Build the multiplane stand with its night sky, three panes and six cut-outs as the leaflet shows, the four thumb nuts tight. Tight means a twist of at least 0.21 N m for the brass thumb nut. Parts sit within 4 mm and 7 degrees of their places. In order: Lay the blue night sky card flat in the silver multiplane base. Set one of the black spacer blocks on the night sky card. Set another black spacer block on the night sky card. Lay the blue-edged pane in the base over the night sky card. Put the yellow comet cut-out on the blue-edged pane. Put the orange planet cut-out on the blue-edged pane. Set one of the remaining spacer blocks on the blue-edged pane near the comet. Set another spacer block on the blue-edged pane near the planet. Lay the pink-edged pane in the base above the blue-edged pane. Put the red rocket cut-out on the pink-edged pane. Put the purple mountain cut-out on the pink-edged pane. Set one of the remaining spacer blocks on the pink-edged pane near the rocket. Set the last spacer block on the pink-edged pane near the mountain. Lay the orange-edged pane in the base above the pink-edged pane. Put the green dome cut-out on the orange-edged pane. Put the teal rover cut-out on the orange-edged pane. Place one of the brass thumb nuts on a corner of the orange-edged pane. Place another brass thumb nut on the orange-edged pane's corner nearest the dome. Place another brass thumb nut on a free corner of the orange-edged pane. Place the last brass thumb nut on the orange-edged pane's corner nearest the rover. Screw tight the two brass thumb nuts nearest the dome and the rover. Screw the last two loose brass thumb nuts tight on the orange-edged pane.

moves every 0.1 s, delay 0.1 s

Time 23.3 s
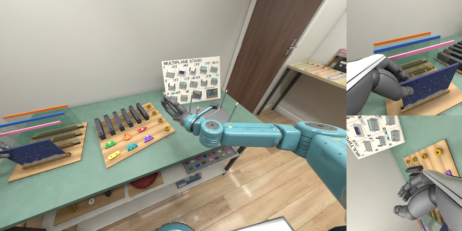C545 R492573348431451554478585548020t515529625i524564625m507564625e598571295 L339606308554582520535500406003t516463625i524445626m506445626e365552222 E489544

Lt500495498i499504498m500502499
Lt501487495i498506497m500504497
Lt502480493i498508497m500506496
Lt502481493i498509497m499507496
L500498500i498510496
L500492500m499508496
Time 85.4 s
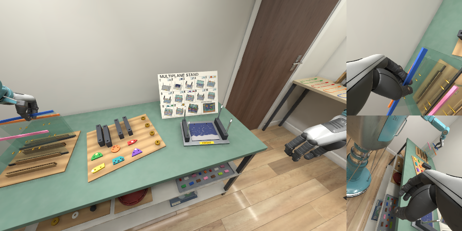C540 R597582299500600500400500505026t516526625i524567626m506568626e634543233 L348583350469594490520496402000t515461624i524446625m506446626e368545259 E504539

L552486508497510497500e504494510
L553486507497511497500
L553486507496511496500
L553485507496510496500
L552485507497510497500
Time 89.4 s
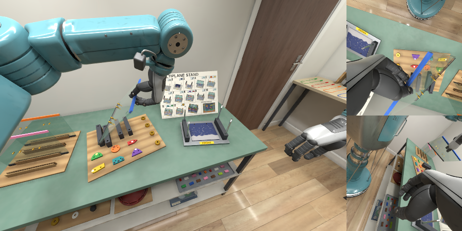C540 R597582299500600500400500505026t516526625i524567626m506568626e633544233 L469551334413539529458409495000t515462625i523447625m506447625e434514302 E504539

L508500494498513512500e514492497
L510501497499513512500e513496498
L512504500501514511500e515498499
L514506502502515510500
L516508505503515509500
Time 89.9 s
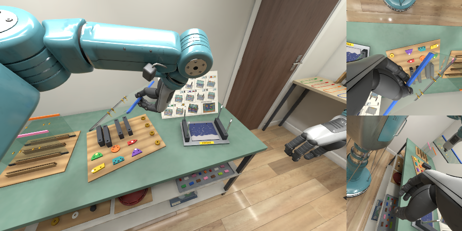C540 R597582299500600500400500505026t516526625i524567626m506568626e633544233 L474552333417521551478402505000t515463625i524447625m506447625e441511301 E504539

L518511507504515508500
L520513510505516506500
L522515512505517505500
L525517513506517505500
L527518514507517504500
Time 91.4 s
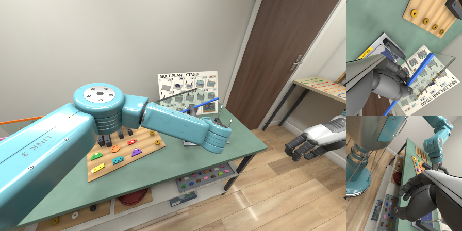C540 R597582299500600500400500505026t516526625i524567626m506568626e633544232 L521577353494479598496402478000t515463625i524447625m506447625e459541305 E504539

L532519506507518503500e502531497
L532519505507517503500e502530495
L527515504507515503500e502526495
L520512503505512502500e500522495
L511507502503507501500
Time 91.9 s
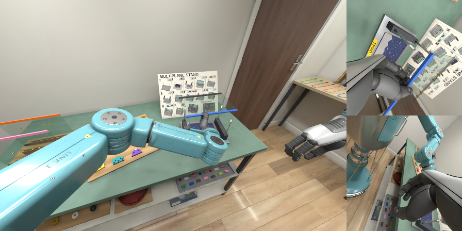C540 R597582299500600500400500505026t516526625i524567626m506568626e633543233 L538586355524468592493405468000t515463625i524447625m506447625e461557303 E504539

hold
hold
hold
hold
hold
L499498501501500499500
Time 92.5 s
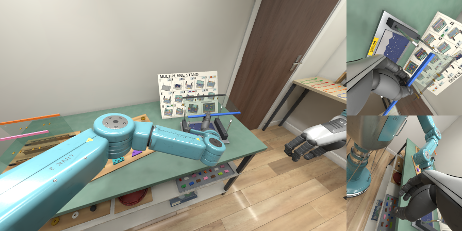C540 R597582299500600500400500505026t516526625i524567626m506568626e633544233 L540588356528467590493406467000t515463625i524447625m506447625e461560302 E504539

hold
L500499501
hold
hold
L500504500500500500500
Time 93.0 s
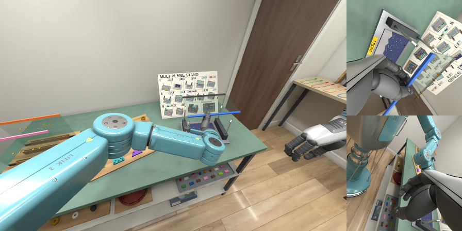C540 R597582299500600500400500505026t516526625i524567626m506568626e633544233 L540588356528466590492406467000t515463625i524447625m506447625e461560302 E504539

L500509499e499510498
L499514499499501501500e497518496
L499518500499502502500e495520495
L499516500499501502500e497517495
L499512499499501501500e498513496
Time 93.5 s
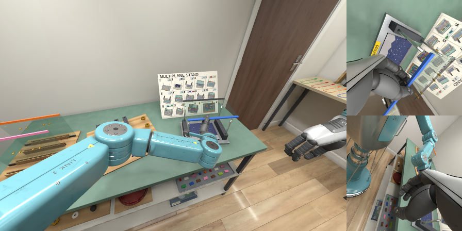C540 R597582299500600500400500505026t516526625i524567626m506568626e633543233 L540595356530469590494405469000t515463625i524447625m506447625e460566301 E504539

hold
hold
L500500500501500500500
hold
hold
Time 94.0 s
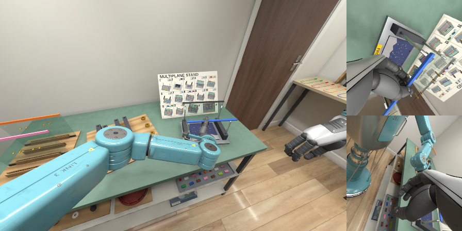C540 R597582299500600500400500505026t516526625i524567626m506568626e633544233 L540597356531470590494405470000t515463625i524447625m506447625e459569300 E504539

L500502500
L500504500501500500500e500509497
L500505500e499512496
L499504501e499510496
L499502501e499508496
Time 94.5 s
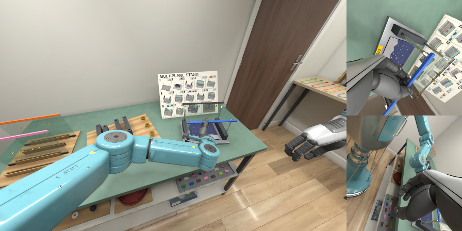C540 R597582299500600500400500505026t516526625i524567626m506568626e633544233 L540599356531470590494405470000t515463625i524447625m506447625e459572298 E504539

L500502500e499507496
L500501500e499507497
L500501499e499507497
Le499507497
L500500499
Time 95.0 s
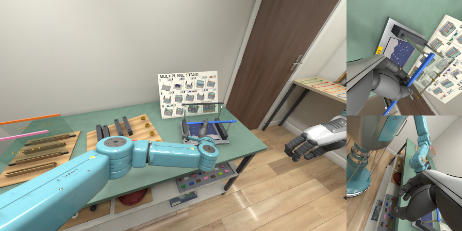C540 R597582299500600500400500505026t516526625i524567626m506568626e633544233 L540600356531470590494405470000t515463625i524447625m506447625e459576297 E504539

L501500499e500507496
L502501500e502508495
Le501505497
L500500501
L499500501
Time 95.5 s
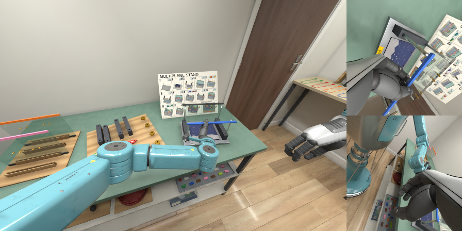C540 R597582299500600500400500505026t516526625i524567626m506568626e633543233 L540600356531470590494405470000t515463625i524447625m506447625e459579295 E504539

L499501501
L499502500
L500504499
L500504499
L500504499
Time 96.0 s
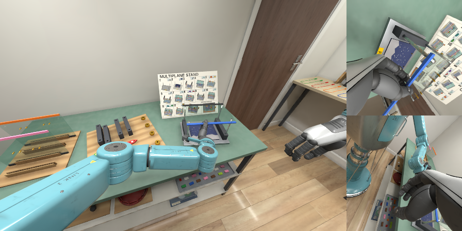C540 R597582299500600500400500505026t516526625i524567626m506568626e633544233 L540602356531470590494405470000t515463625i524447625m506447625e459580295 E504539

L500502500
hold
hold
hold
hold
L500505500500500500500
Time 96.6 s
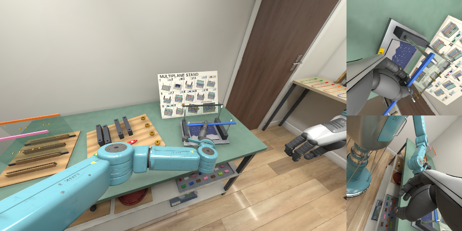C540 R597582299500600500400500505026t516526625i524567626m506568626e633544233 L540603356531470590494405470000t515463625i524447625m506447625e459580294 E504539

L500511500498500501500
L500518499496500501500
L500522500495500501500t500478491m500509495
L500524500494499502500
L500523499494499502500
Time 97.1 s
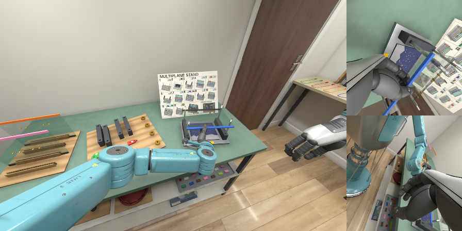C540 R597582299500600500400500505026t516526625i524567626m506568626e633544233 L540610356531475592496403475001t515463625i524447625m506447625e460582293 E504539

L500520499494500502500
L499517500493500502500
L500513499491500502500m499508496
L500509499490499503500
L500505499489500504500
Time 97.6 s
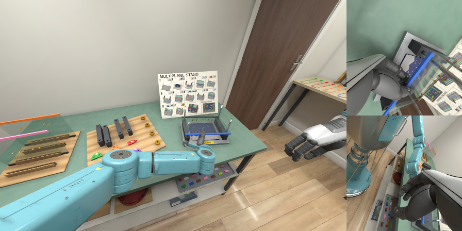C540 R597582299500600500400500505026t516526625i524567626m506568626e633544233 L540621356531490594500401489000t515462624i524447625m507447625e462584291 E504539

L500504499488500504500i497509496
L500504500488499504500
L500504500489499504500
L500502500491500503500
L500502500493500502500
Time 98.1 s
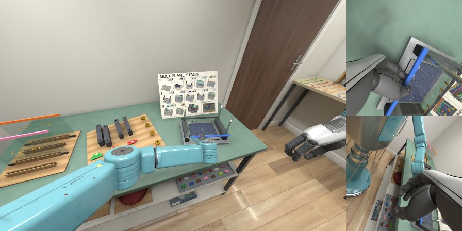C540 R597582299500600500400500505026t516526625i524567626m506568626e633544233 L540625356530512595508401510000t515461624i523446625m508446625e465580292 E504539

hold
hold
L500501500499500500500t501486495i499508497m498508496
Lt500495499i500503499m499503499
Lt500501500i500499500m500499500
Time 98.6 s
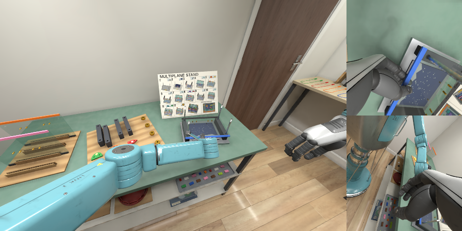C540 R597582299500600500400500505026t516526625i524567626m506568626e633544233 L540625356530519594509402517000t515460624i523446625m507446626e466579292 E504539

Li499498500m501498500
Lt500501500i499498500m501498500
Lt500501500i500497500m500497500
Lt500504500i500495500m500494500
Lt500505499i501496500
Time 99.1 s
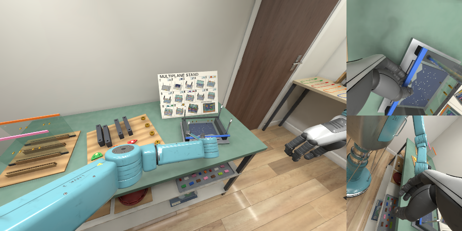C540 R597582299500600500400500505026t516526625i524567626m506568626e633544233 L540626356530519594509402517006t514464625i522443625m508443626e466579292 E504539

Lm499497500
Lt501502500
hold
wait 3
L499500499
L498500494
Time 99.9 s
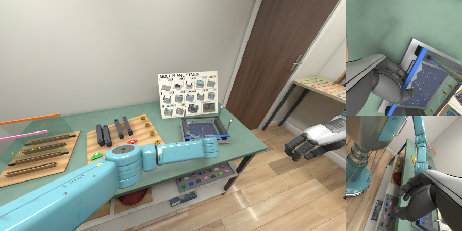C540 R597582299500600500400500505026t516526625i524567626m506568626e633544233 L540626356530519594509402517014t515468624i523439625m506439626e466579292 E504539

L496500487
L494498480
L491495477500499499500
L486486480501495496500
L480478487502490491500
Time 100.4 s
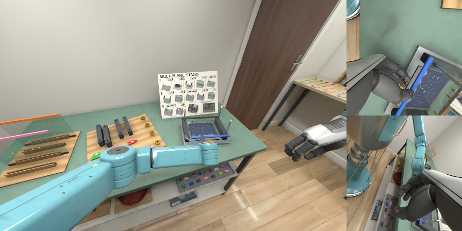C540 R597582299500600500400500505026t516526625i524567626m506568626e633544233 L537625348530519594509402517014t515468624i523439625m506439626e460582293 E504539

L474478496503484486500e477496508
L469483502503480483500e477497507
L466485505503479482500
L465486504503479481500
L465485503504478481500
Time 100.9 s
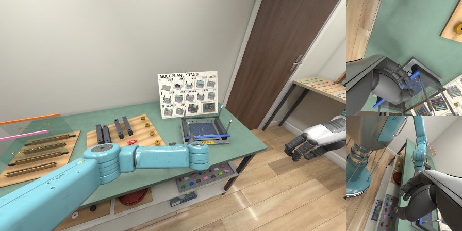C540 R597582299500600500400500505026t516526625i524567626m506568626e633544233 L521614346505511599479403511014t515468624i523439625m506439626e448583295 E504539

L465486503504478482500
L464488503504479482500
L464490503503479481500
L465493503503478481500
L465495504504478482500e486514487
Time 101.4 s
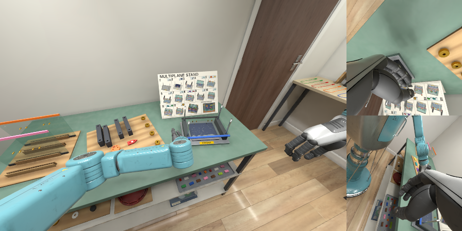C540 R597582299500600500400500505026t516526625i524567626m506568626e633544233 L501607348469510594446417491014t515468624i523439625m506439626e436588292 E504539

L465498505504479482500
L465501505503479482500
L466503506503478482500
L467506507504478483500
L468509507504478483500
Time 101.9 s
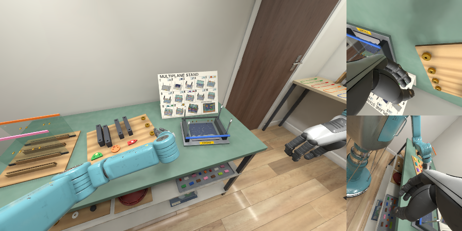C540 R597582299500600500400500505026t516526625i524567626m506568626e634544233 L480607350439522576430440461014t515468624i523439625m506439626e428595286 E504539

L470512507503479483500
L474512506503482485500
L479510505502485487500
L484508504502489490500
L489506503501492493500
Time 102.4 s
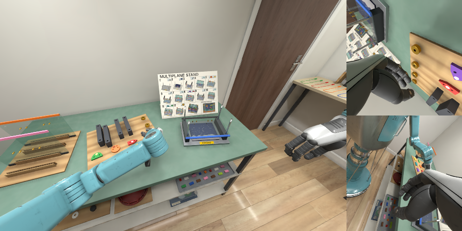C540 R597582299500600500400500505026t516526625i524567626m506568626e633544233 L465613352424539552435463433014t515468624i523439625m506439626e425599280 E504539

L494503501501495497500
hold
hold
hold
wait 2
L501501500
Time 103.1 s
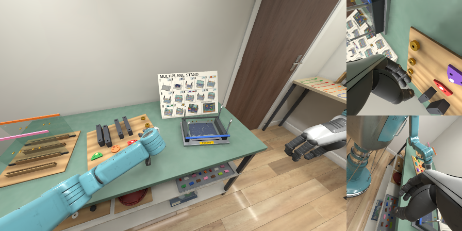C540 R597582299500600500400500505026t516526625i524567626m506568626e633544233 L462615353423543546439468428014t515468624i523439625m506439626e424600279 E504539

hold
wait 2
Lt500501501i501497501m500501499
Lt500510502i500487503m499508492
Lt500525502i497471502m499518475
Lt500534500i493464499m499515462
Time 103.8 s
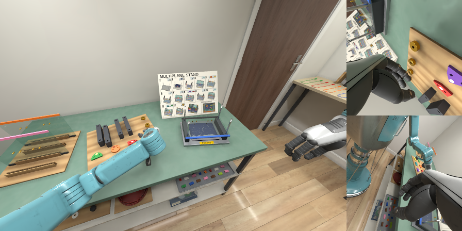C540 R597582299500600500400500505026t516526625i524567626m506568626e633544233 L462615353423543546439468428022t515474626i524430628m506445620e424600279 E504539

Lt500532497i494470495m501507463
Lt500522496i494483496m501501478
Lt500511497i497493498m501501490
Lm500500495
hold
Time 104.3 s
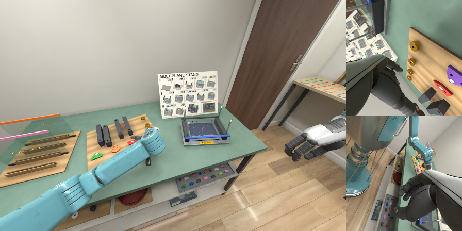C540 R597582299500600500400500505026t516526625i524567626m506568626e633544233 L462615353423543546439468428071t515511623i516394624m506457577e424600279 E504539

Lm500499498
L497501498500498498500t500490502i500505502m500500499
L491502495501493494500t500485502i499511502
L485503490503488489500t500485498i499511501
L479504487504484485500t500489494i500512497
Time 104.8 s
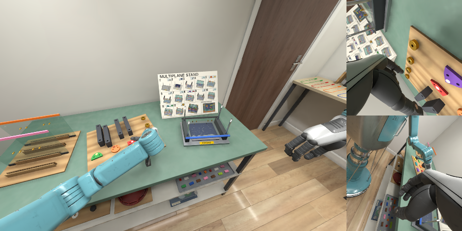C540 R597582299500600500400500505026t516526625i524567626m506568626e633544233 L459616351422548541442473423056t515501625i515403626m506456575e424601278 E504539

L476504485504481484500t500491488i500510492
L475505484504480483500t501490485i501512485
L475505484504480483500t501489488i501511485
L474505484504480483500t501487493i501510490
L474505484504480483500t500492498i500506498
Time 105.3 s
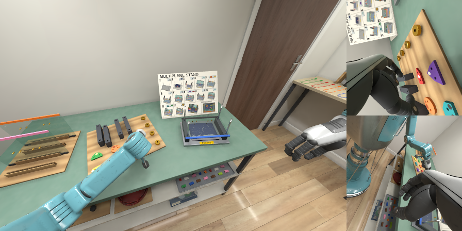C540 R597582299500600500400500505026t516526625i524567626m506568626e633544233 L446619342430569519468494406028t516483608i516423609m506457574e419606269 E504539

L474505484504480483500t500497499i500503499m500500499
L474505484505480483500t500502500i500502500m500500499e491506480
L474505484505480483500t501500499i501504499m501500500e491505479
L473505483504480483500t500499500m500500501
L473505483504480483500t500499500i500501500
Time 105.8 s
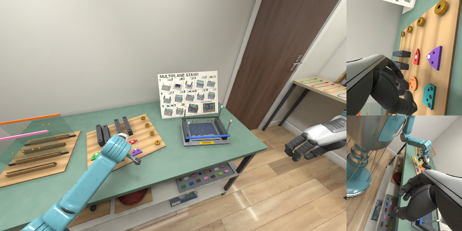C540 R597582299500600500400500505026t516526625i524567626m506568626e633544233 L433623333453588503505506400020t517478606i517429608m507457574e415610257 E504539

L473506483504480484500t500496499i500504499m500500499
L473506483504480484500t500499500i500501500m500500499
L473506482504480483500t500498499i500503499
L473506482504480483500t500500501i500499500m500500501
L476506484503482485500
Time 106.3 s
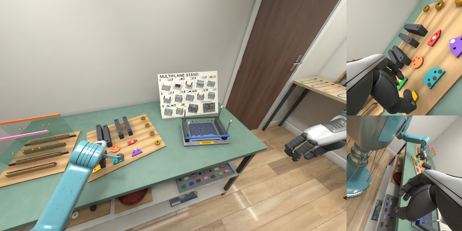C540 R597582299500600500400500505026t516526625i524567626m506568626e633544233 L419626323484599498544505410016t517475606i517432607m506457574e413613244 E504539

L481505487503486488500
L487503492502491492500i500499501
L494501496501495497500
hold
hold
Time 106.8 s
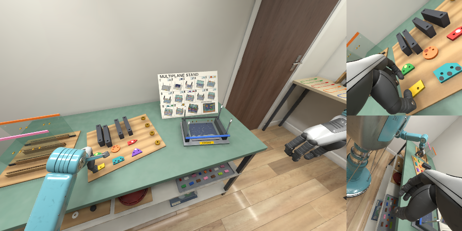C540 R597582299500600500400500505026t516526625i524567626m506568626e633544233 L412628319500600500560500420017t517475607i517431608m506457575e415614236 E504539

L500507500
L500515500
L500521500
L500523500
L500520500
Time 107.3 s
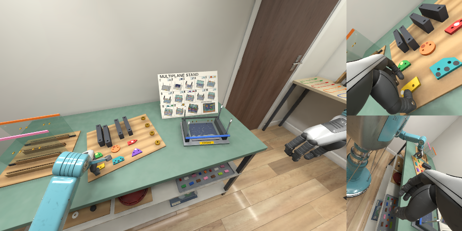C540 R597582299500600500400500505026t516526625i524567626m506568626e633544233 L412635319500600500560500420017t517475607i517431608m506457575e416615233 E504539

L500514500
L500507500
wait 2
Lt501497500i500502501
Lt501495500i500505501
Li500505500
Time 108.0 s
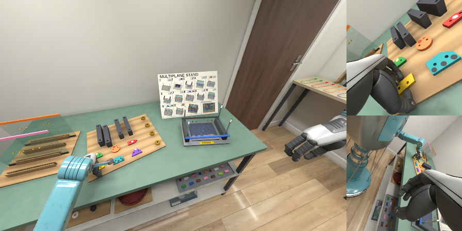C540 R597582299500600500400500505026t516526625i524567626m506568626e633544233 L412639319500600501560501420016t517475607i517431607m506457575e417615230 E504539

Li501505500
Li500505500
Lt500502500i500500501
Lt500501499i500501499m500500499
Lt500498499i500502499m500500497
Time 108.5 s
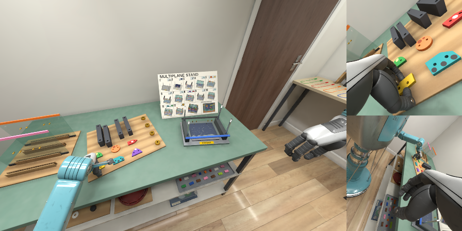C540 R597582299500600500400500505026t516526625i524567626m506568626e633544233 L412639319500600501560501420010t517472606i518437607m506457575e417615230 E504539

Lt500496499i500504499
Lm500500497
Lt501496499i501506499m500500497
Lt501496499m500500497
Lm500500497
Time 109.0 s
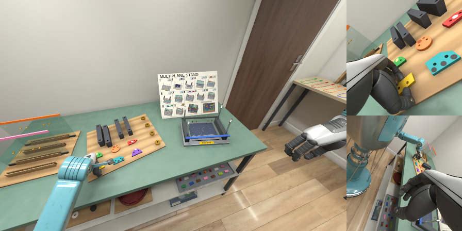C540 R597582299500600500400500505026t516526625i524567626m506568626e633544233 L412639319500600501560501420009t517471606i518436607m506456570e417615230 E504539

L501502500m500500497
L501496500
L501489500i501506498m500500497
L501480500500501500500
L505474501500504500500e492497513
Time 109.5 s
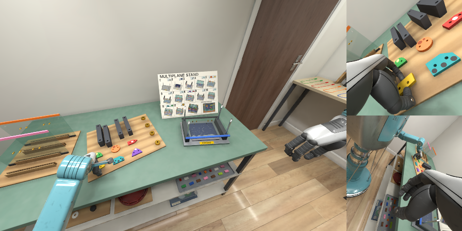C540 R597582299500600500400500505026t516526625i524567626m506568626e633544233 L413637319500600500560500420009t518471607i518437608m506456566e417615231 E504539

L514472505500509500500m500499498
L523471508499515500500
L532471510499521500500
L539471512500525500500
L543471513500527500500
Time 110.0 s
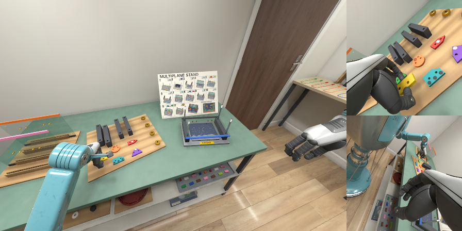C540 R597582299500600500400500505026t516526625i524567626m506568626e633544233 L422622322500600500542500409009t518471607i518437608m506455563e414613241 E504539

L544471513500528499500
L544470513500528499500
L544470513500528499500
L544471513500528499500
L544471514500528499500e507480542
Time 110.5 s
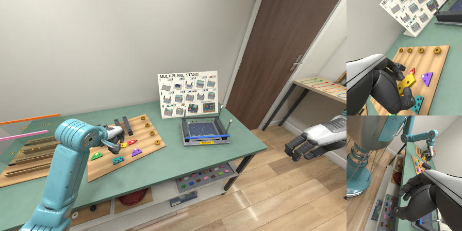C540 R597582299500600500400500505026t516526625i524567626m506568626e633544233 L446606328499600500491500400009t518471607i518437608m506455563e416609261 E504539

L544470514500528500500e497471543
L543470513500528500500e492465542
L543471513500527499500e493461540
L542472513499527499500e497460537
L536476511499523499500e502465530
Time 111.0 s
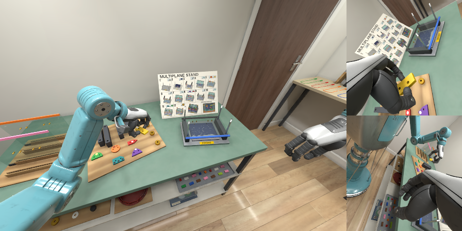C540 R597582299500600500400500505026t516526625i524567626m506568626e633544233 L470590335499600501442500419009t518471607i518437608m506455563e416592284 E504539

L527481509500517498500e509477520
L515490505500509498500e508490510
L506497502500503499500
hold
hold
